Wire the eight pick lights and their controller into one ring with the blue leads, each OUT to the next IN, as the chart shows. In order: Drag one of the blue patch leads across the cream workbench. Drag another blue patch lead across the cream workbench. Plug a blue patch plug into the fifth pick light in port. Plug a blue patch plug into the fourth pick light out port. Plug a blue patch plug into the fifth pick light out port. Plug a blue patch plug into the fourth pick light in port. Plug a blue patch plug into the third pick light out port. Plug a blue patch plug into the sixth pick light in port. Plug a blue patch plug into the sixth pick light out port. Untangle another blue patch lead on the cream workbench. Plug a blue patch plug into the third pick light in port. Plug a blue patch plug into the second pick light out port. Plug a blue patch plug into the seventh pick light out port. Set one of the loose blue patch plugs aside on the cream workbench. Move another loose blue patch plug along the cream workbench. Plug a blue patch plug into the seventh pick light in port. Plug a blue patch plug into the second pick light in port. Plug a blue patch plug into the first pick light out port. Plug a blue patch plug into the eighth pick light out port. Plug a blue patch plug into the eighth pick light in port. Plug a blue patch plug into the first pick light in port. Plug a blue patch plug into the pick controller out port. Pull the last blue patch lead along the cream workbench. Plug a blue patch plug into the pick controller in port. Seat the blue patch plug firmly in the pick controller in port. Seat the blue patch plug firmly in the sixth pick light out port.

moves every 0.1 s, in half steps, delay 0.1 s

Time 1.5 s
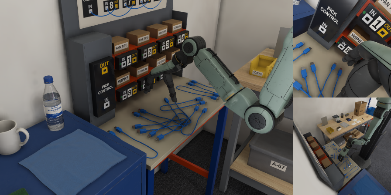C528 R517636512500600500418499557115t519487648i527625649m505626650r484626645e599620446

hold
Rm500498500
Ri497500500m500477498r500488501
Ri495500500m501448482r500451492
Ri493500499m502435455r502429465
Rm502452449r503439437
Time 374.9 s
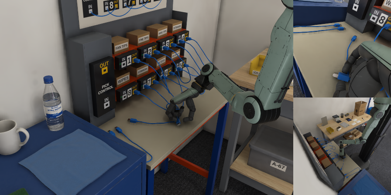C528 R542674515497593462400500509011t522535629i523578630m508552589r486548580e602620457

R496476501
R496482501
hold
R500498500
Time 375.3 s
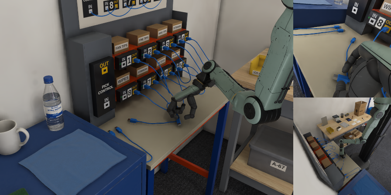C528 R542670515497593463400500509011t522535629i523579631m508552589r486548580e601620457

hold
hold
hold
hold
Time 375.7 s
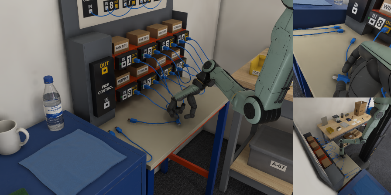C528 R542670515497593462400500509011t522535629i523579631m508552589r486548580e601620457

hold
hold
hold
hold
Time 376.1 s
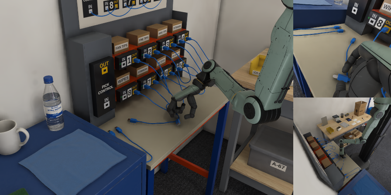C528 R542670515497593462400500509011t522535629i523579631m508552589r486548580e601620457

hold
hold
hold
hold
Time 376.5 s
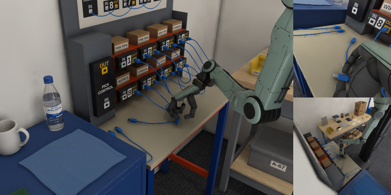C528 R542670515497593462400500509011t522535629i523579631m508552589r486548580e601620457

hold
hold
R489502501505500497500t500498500
R477502500512498493500t500495500i499504500
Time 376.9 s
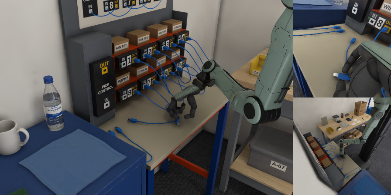C528 R542670515497593463400500509011t522535629i523579631m508552589r486548580e601620457

R469500500515496491500t500494501i499505500
R465500501517496490500t500495500
R464502503519496491500
R467504502517496492500i500501500
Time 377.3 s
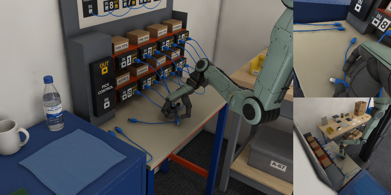C528 R535671516505596474400507506019t522529629i523583631m508552589r486548580e599620457

R477508502512498495500
R487514501507500496500
R502512499
R511504499
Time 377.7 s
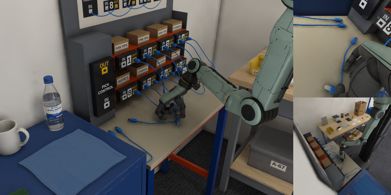C528 R531673517510598482401511506020t522529628i523584631m508552589r486548580e599620456

R516502500
R516504500
R516508500
R515512500t501500501
